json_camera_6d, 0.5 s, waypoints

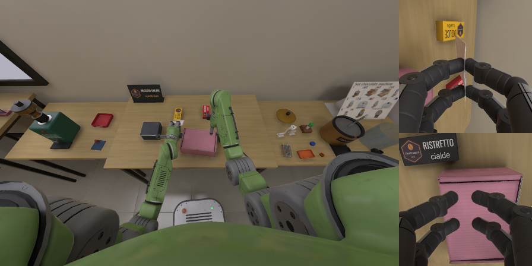R 91 -14 798, 0 52 85, -14 84 -52, 14, tips 18 -15 146, 18 15 146, -18 15 147, -18 -15 146. L -142 -47 812, -1 -52 85, 0 -85 -52, 0, tips 18 4 146, 18 -7 145, -18 -5 146, -18 6 146. Base. Camera 1639, -1 -52 -85
{"right": {"position": [0.091, -0.014, 0.798], "rotation": [0.990, 0.122, -0.075, -0.143, 0.843, -0.518], "gripper": 0.014, "thumb": [0.018, -0.015, 0.146], "index": [0.018, 0.015, 0.146], "middle": [-0.018, 0.015, 0.147], "ring": [-0.018, -0.015, 0.146]}, "left": {"position": [-0.142, -0.047, 0.812], "rotation": [-1.000, 0.009, -0.007, -0.004, -0.854, -0.520], "gripper": 0.000, "thumb": [0.018, 0.004, 0.146], "index": [0.018, -0.007, 0.145], "middle": [-0.018, -0.005, 0.146], "ring": [-0.018, 0.006, 0.146]}, "base": [0.000, 0.000, 0.000]}

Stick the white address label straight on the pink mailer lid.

{"right": {"position": [0.087, -0.014, 0.797], "rotation": [0.990, 0.118, -0.080, -0.143, 0.845, -0.516], "gripper": 0.015, "thumb": [0.018, -0.015, 0.147], "index": [0.018, 0.015, 0.147], "middle": [-0.018, 0.016, 0.147], "ring": [-0.018, -0.015, 0.146]}, "left": {"position": [-0.146, -0.047, 0.812], "rotation": [-1.000, 0.011, -0.003, -0.008, -0.854, -0.521], "gripper": 0.000, "thumb": [0.018, -0.007, 0.140], "index": [0.018, 0.006, 0.139], "middle": [-0.018, 0.010, 0.138], "ring": [-0.018, -0.009, 0.139]}, "base": [0.000, 0.002, 0.000]}
